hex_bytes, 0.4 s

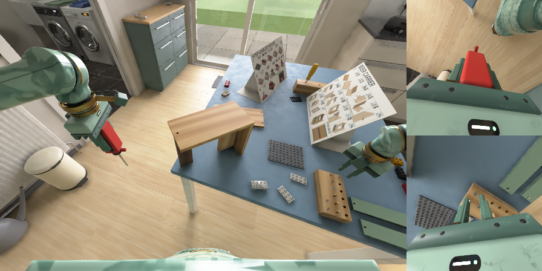R 556 545 272, 0 100 1, 42 0 -91, 22. L -278 354 277, -1 100 0, 4 0 -100, 42. Base. Head 0 50. Camera 630, 0 77 64, 100 0 0

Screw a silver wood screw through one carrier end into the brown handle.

7F581D9537E57F5800CBA800800800800800800B5E800800800800800
